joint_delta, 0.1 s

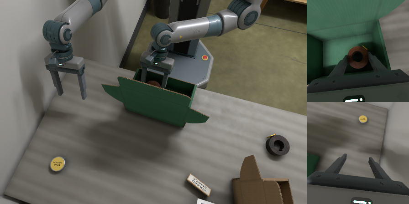R joints 23 12 1 83 15 -79 -9, 717 -332 907, 45 6 -89, 12 -99 -1, 90. L joints 23 4 -55 87 -1 -81 53, 577 -34 843, 45 -1 -89, -3 -100 0, 76. Torso joints 935. Base. Camera 962 92 1686, -36 -11 -92, -29 96 0

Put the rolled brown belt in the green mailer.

R500500500500500501500500 L497501493472497533508490 B500500500
